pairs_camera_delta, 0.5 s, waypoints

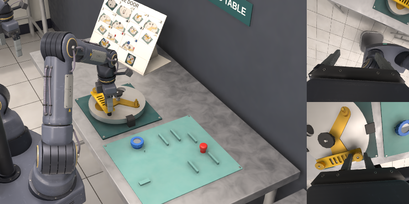R -178 14 1789, 0 80 60, 32 57 -76, 36. L -545 -209 1713, -1 80 60, 70 43 -57, 110. Base. Camera 1172, 1 -80 -60

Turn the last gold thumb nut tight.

R: position x=+0 y=-1 z=+0 rotation rx=+0.6 ry=-56.0 rz=-41.3 | L: position x=+0 y=+0 z=+0 rotation rx=+0.1 ry=+0.0 rz=+0.0 | base forward=+0 left=+0 turn_left=+0.0
